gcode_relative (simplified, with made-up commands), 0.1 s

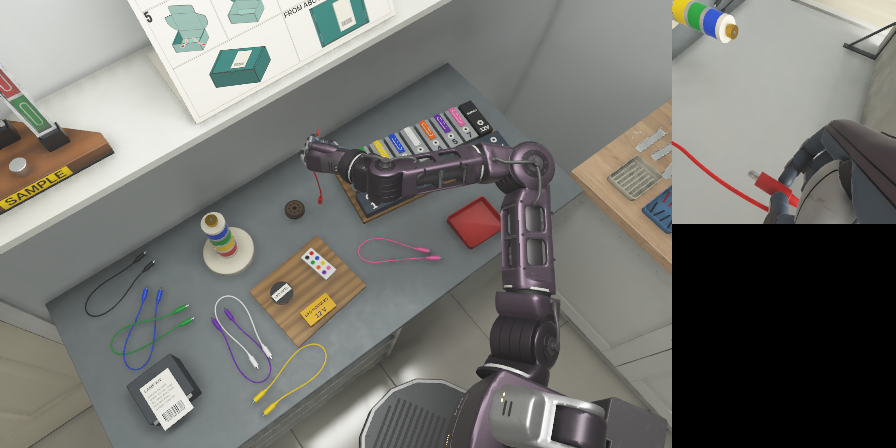R 568 -375 425, 55 -75 -37, 81 59 0, 1, tips 14 29 91, 15 47 92, 5 37 53, -9 36 47, -19 35 43. Base. Camera 283 125 1261, 19 -38 -91, -91 -41 -2

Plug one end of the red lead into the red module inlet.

G91 G1 X0.3 Y0.4 Z0.0 A0.0 B0.0 C0.0 S0.0
